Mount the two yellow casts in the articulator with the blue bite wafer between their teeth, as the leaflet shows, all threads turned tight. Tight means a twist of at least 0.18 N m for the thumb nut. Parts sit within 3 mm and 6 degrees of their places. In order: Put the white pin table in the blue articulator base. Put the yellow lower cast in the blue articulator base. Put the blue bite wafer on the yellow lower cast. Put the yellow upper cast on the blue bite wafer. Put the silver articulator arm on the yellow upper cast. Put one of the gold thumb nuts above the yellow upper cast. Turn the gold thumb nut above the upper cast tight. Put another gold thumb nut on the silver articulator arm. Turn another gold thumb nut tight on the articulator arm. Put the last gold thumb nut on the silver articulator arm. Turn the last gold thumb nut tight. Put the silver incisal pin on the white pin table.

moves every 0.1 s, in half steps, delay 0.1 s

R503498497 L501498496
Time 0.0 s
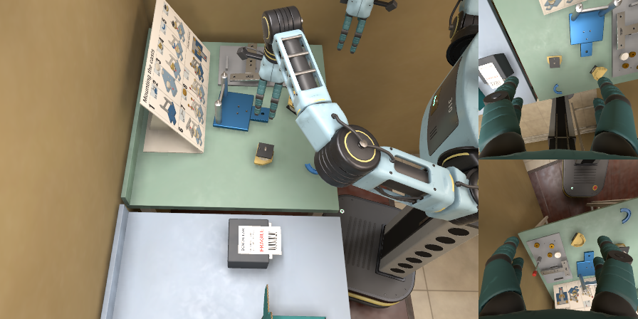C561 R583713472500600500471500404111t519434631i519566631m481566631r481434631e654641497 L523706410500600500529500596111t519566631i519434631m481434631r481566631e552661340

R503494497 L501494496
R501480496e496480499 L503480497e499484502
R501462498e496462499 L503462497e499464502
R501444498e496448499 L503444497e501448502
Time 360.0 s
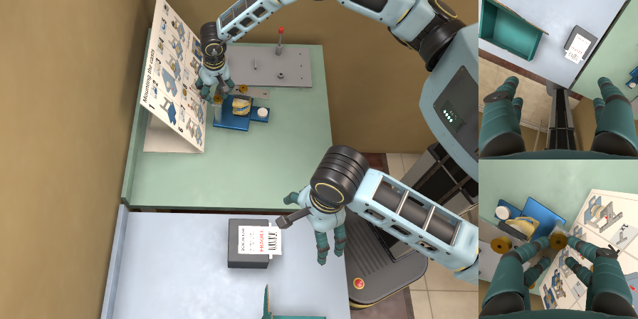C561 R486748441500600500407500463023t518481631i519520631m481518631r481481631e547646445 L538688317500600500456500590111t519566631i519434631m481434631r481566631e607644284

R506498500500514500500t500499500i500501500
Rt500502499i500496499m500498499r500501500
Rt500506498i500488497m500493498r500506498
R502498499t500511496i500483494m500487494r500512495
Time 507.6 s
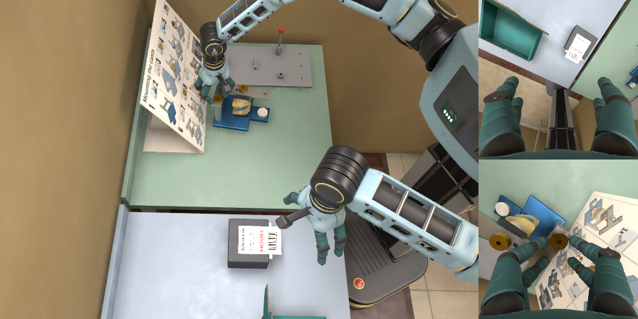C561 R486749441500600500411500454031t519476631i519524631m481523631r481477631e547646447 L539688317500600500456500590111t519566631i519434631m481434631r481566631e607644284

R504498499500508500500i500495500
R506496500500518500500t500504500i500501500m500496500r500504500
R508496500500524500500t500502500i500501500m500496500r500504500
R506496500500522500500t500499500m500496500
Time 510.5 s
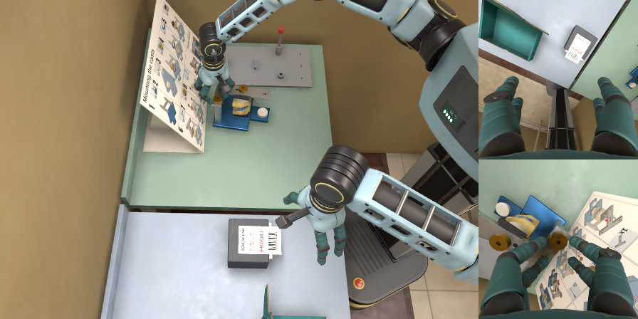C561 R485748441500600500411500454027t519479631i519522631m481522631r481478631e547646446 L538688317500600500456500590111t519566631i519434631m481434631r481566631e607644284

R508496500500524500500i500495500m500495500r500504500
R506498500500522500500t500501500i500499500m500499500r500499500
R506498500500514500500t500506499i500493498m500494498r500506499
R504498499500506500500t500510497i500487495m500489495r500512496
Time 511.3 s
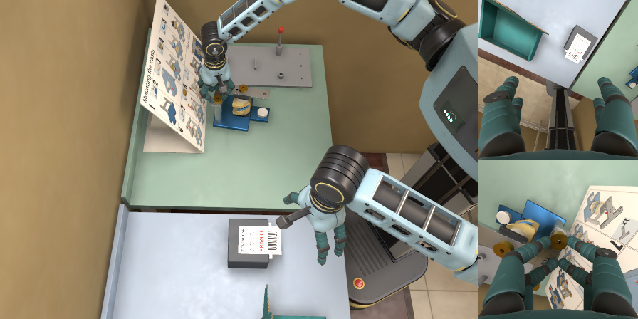C561 R486749442500600500406500467019t519483631i519519631m481506627r481494627e547645446 L539688317500600500456500590111t519566631i519434631m481434631r481566631e607644284

Rm500496499
hold
Rt500508498i500487496m500496499r500503499
Rt500503499i500496499m500499499r500501499
R502496499500496500500t500499500i500501500m500501500r500499500
R502498499500490500500t500497500i500503500m500503500r500497500
R501498498500482500500t500495500i500505500m500505500r500495500
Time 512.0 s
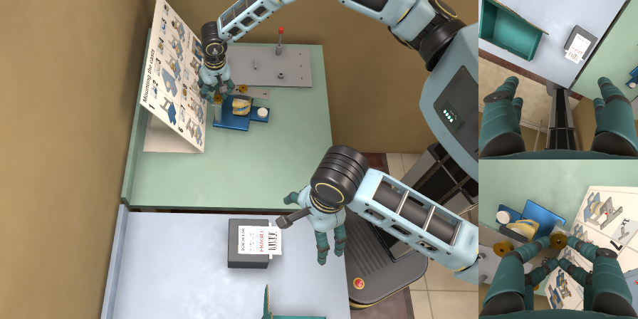C561 R486748441500600500406500466022t519481631i519520631m481508627r481493628e547645446 L539688317500600500456500590111t519566631i519434631m481434631r481566631e607644284

R501498498500480500500t500494500i500506500m500511502r500488502
R501498498500480500500t500496500i500503500m500512503r500487503
Ri500501500m500511503r500489503
Ri500499500r500493502
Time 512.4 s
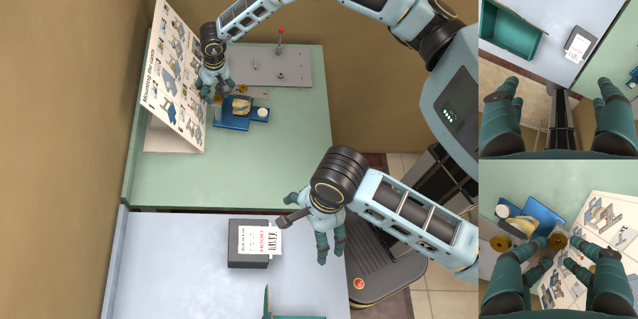C561 R486748441500600500411500455033t519476631i519525631m481518629r481482630e547646446 L538688317500600500456500590111t519566631i519434631m481434631r481566631e607644284

Rm500504501r500496501
hold
Rm500502501r500498500
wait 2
R504496499500502500500t500505500i500495500m500495500r500505500
R504496499502506501500r500504500
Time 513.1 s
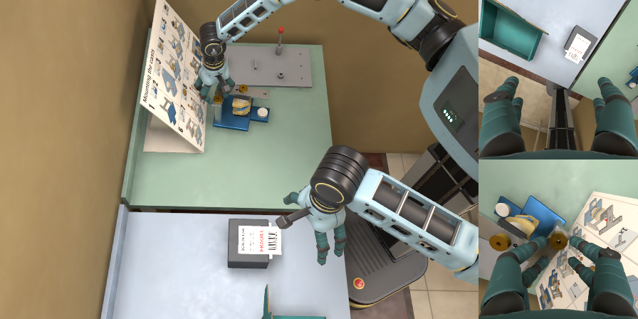C561 R486748441500600500411500454032t519476631i519524631m481524631r481477631e547646446 L539688317500600500456500590111t519566631i519434631m481434631r481566631e607644284

R506496500502516501500t500505500i500495500m500494500r500504500
R508498500500524500500t500505500i500495500m500495500r500504500
R508498500500522500500t500502500i500499500m500495500r500504500
R506498502500514500500t500499500r500504500
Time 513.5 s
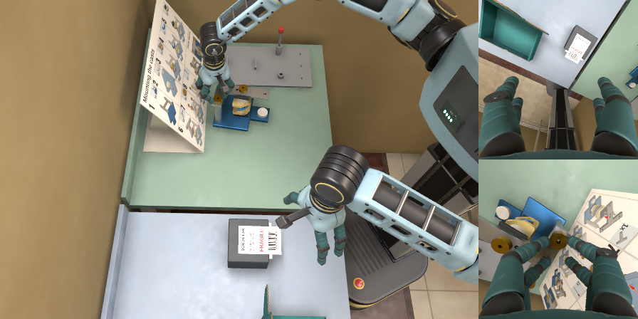C561 R486748441500600500408500461023t519481631i519520632m481518631r481481631e547646445 L539688317500600500456500590111t519566631i519434631m481434631r481566631e607644284

Rt500503499i500494498m500496498r500503499
Rt500507498i500487496m500491496r500508497
Rt500512496i500481493m500486494r500513494
Rr500512495
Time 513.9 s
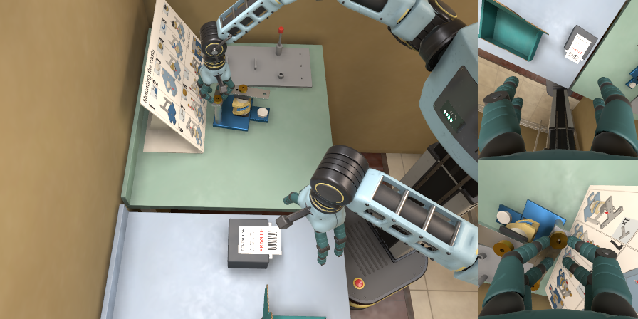C561 R486748442500600500406500467021t519482631i519519631m481513630r481485630e547646445 L539688317500600500456500590111t519566631i519434631m481434631r481566631e607644284

Rt500512496i500482493m500491496r500509496
Rr500506498
Rm500495498
Rt500508497i500486495m500496498r500504498
Rt500503499i500495498m500499499r500501499
R502496499500496500500t500499500i500501500m500501500r500499500
R502496499500490500500t500497500i500503500m500503500r500497500
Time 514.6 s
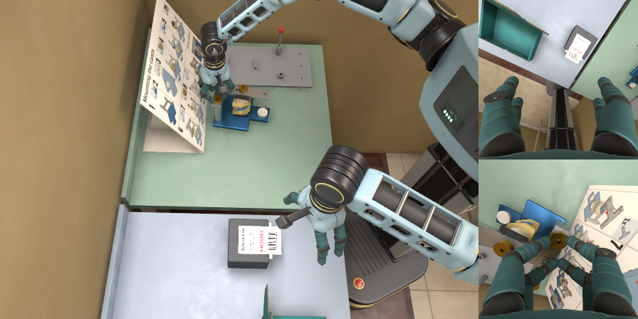C561 R486748442500600500406500467020t519483631i519519631m481505627r481493627e547645445 L539688317500600500456500590111t519566631i519434631m481434631r481566631e607644284

R501498498499484502500t500495500i500505500m500505500r500495500
R501498498499480502500t500494500i500506500m500512502r500489502
R501498498500480500500t500496500i500503500m500513503r500489503
R502498499500486500500m500512503r500490503
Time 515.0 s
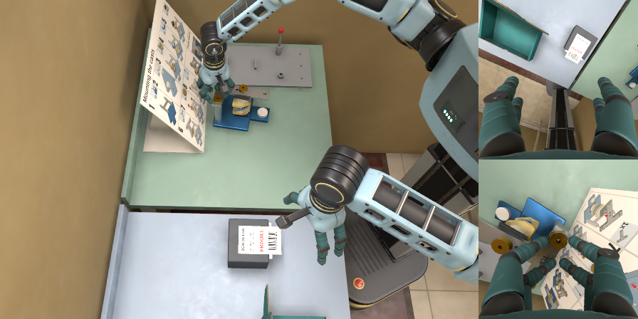C561 R486748441499600500409499458031t519477631i519525631m481513628r481486628e547646446 L539688317500600500456500590111t519566631i519434631m481434631r481566631e607644284

Ri500499500m500508502r500493502
hold
Rm500503501
hold
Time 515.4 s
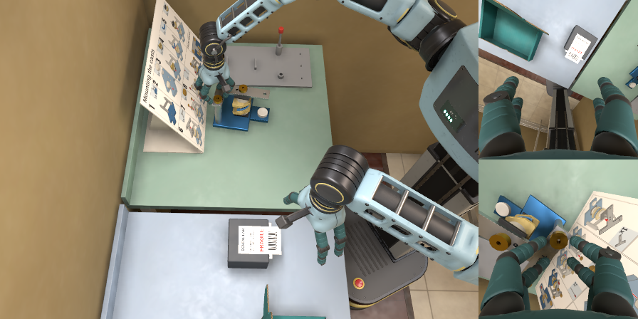C561 R486748441500600500411500454032t519476631i519524631m481523631r481477631e547646446 L539688317500600500456500590111t519566631i519434631m481434631r481566631e607644284

hold
R504496499500502500500t500510500i500494499m500495500r500504500
R504498499500508500500m500495500
R506498500500516500500t500505500i500494500m500495500
R506498500500524500500t500499500i500501500m500495500r500504500
R506498500500522500500m500495500r500504500
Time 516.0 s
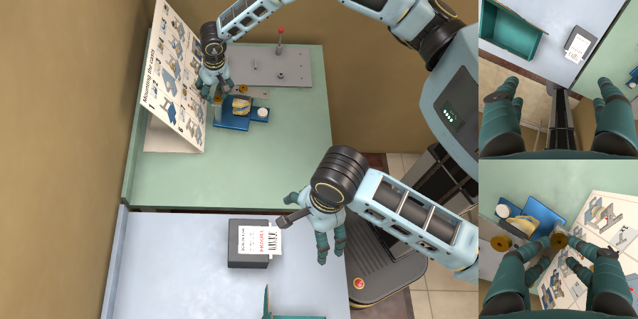C561 R486748442500600500409500459023t519482631i519521631m481519631r481481631e547646446 L539688317500600500456500590111t519566631i519434631m481434631r481566631e607644284

R506498500502516501500i500500499r500504500
Rt500504499i500495499m500497499r500502499
Rt500508498i500488497m500492497r500507498
Rt500512496i500482495m500487494r500513495
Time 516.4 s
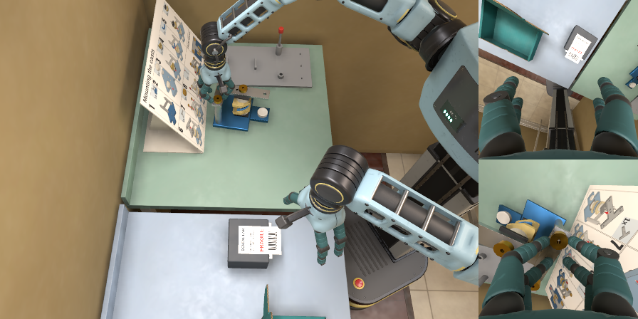C561 R486748442500600500405500468022t519482631i519521631m481514631r481485630e547645445 L538688317500600500456500590111t519566631i519434631m481434631r481566631e607644284

Rt500511496i500483494m500487494r500513495
Rt500512496i500482494r500510496
hold
Rm500495498
R502496499t500508497i500486495m500496498r500504498
R502496499500498500500t500503499i500495498m500499499r500501499
R502496499500496500500t500499500i500501500m500501500r500499500
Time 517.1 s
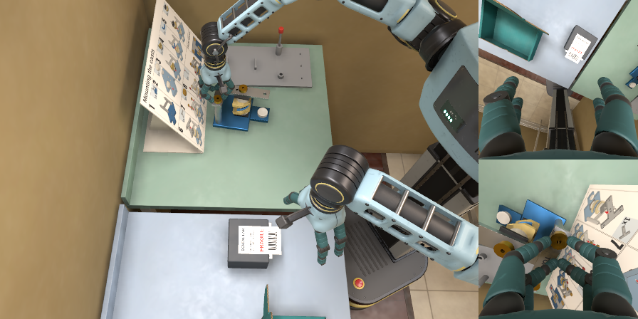C561 R486748442500600501405500468020t519483631i519519631m481506627r481493627e547645445 L539688317500600500456500590111t519566631i519434631m481434631r481566631e607644284

R501496498500490500500t500497500i500503500m500503500r500497500
R501498498500484500500t500495500i500505500m500505501r500495501
R501498498500480500500t500494500i500507500m500512502r500489502
R502498499500480500500i500503500m500513503r500488503e499512510
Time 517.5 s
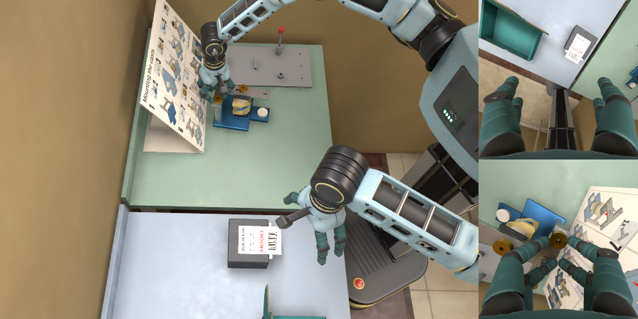C561 R486748442500600501407500463026t519480631i519522631m481508627r481491628e547645445 L539688317500600500456500590111t519566631i519434631m481434631r481566631e607644284

R502498499t500498500i500500499m500512503r500489503
Ri500498500m500508502
Rr500496501
hold
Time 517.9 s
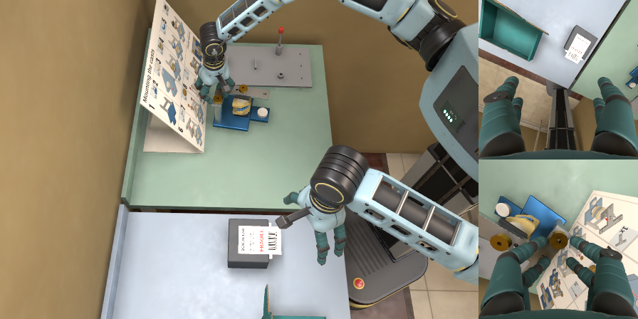C561 R486748441500600501411500455032t519476631i519524631m481522630r481478631e547646447 L539688317500600500456500590111t519566631i519434631m481434631r481566631e607644284

hold
R505498497500502500500t500505500i500495500m500496501r500505500
R504498499500506500500
R506498500500516500500t500505500i500495500
R506498500500522500500t500505500i500498500m500495500r500505500
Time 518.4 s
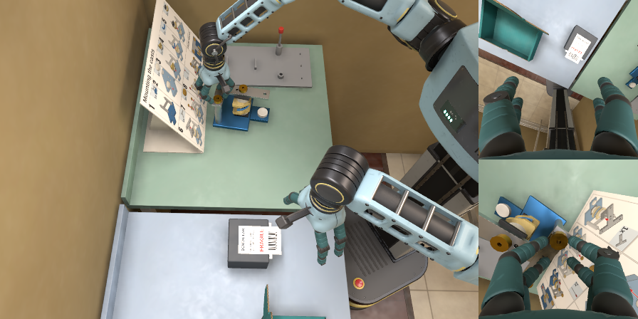C561 R486748441500600500410500457025t519480631i519521631m481520631r481481631e547646446 L539688317500600500456500590111t519566631i519434631m481434631r481566631e607644284

R506498500500520500500t500505500i500500499m500495500
Rt500504499i500493498m500494498r500505498
Rt500507497i500486496m500489496r500510496
Rt500509496i500481494m500486494r500514494
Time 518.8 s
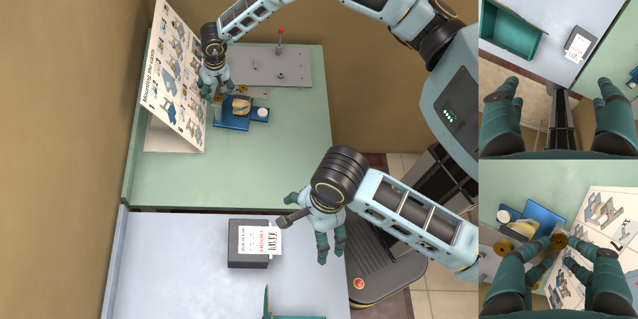C561 R486748442500600500406500466022t519482632i519521631m481515631r481485631e547646446 L539688317500600500456500590111t519566631i519434631m481434631r481566631e607644284

Ri500483494
R504496499t500512496i500482494m500491496r500509497
Ri500483494r500506498
Rt500509497i500487495m500496498r500504498
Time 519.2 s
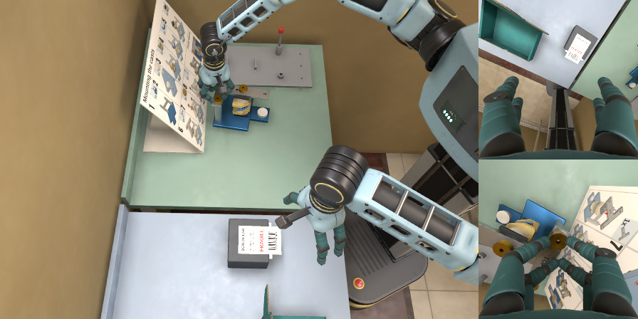C561 R486748442500600500406500466019t519483631i519519631m481506627r481494627e547646446 L538688317500600500456500590111t519566631i519434631m481434631r481566631e607644284

R504496499499498502500t500503499i500495498m500499499r500501499
R502496499500494500500t500498500i500501500m500501500r500499500
R502496499500488500500t500496500i500503500m500503500r500497500
R501498498500484500500t500494500i500504500m500505500r500495500
R501498498500482500500t500494500i500506500m500512502r500488502
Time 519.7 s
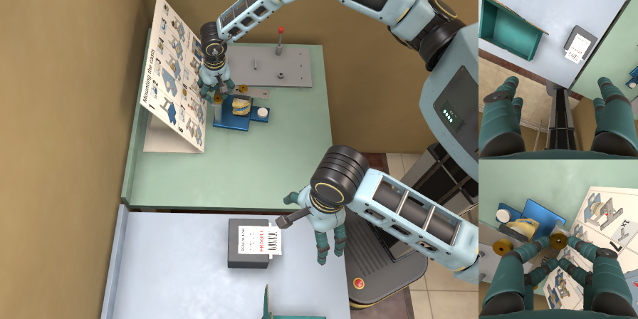C561 R486748441500600500407500462025t519480631i519521631m481508628r481492628e547646446 L539688317500600500456500590111t519566631i519434631m481434631r481566631e608644284

R501498498500482500500t500497500i500503500m500512503r500487503
Ri500501500m500511503r500489503
Rm500507502r500493502
Rr500496501
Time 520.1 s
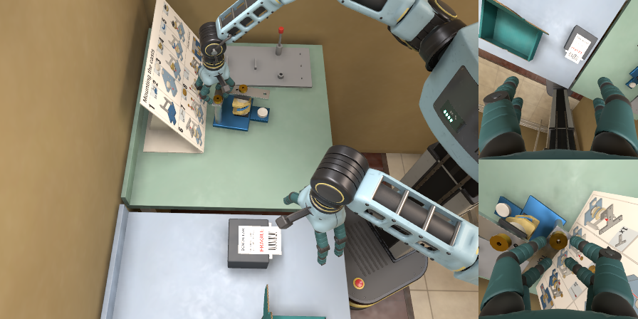C561 R486748441500600500411500454033t519476631i519525631m481520630r481480630e547647447 L539688317500600500456500590111t519566631i519434631m481434631r481566631e607644284

hold
Rm500502500r500498500
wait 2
R504498499500502500500t500510500i500495500m500495500r500504500
R504498499500506500500m500495500
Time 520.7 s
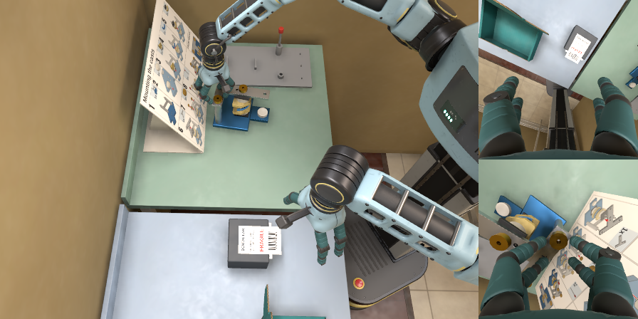C561 R486748441500600500411500454032t519476631i519524631m481524631r481476631e547647447 L539688317500600500456500590111t519566631i519434631m481434631r481566631e607644284

R506498500500516500500t500505500i500495500
R506496500499524502500t500499500i500495500m500495500r500504500
R506498500499522502500i500499499m500496500r500504500
Rm500496500r500504500
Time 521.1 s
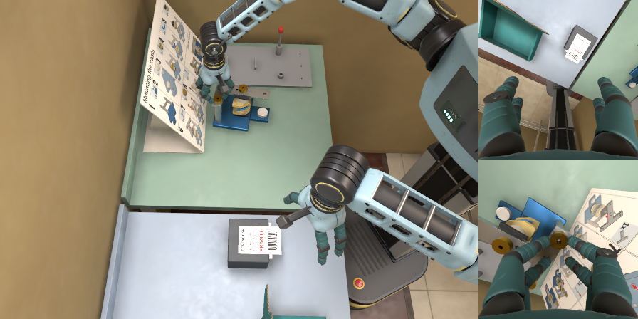C561 R486748441500600500407500464023t519480631i519520632m481517631r481482631e547646446 L539688317500600500456500590111t519566631i519434631m481434631r481566631e607644284

Rt500503499i500496499m500499500r500501500
Rt500507498i500489497m500493497r500506498
Rt500511496i500483495m500488495r500512495
Rt500511496i500482493m500486494r500514494
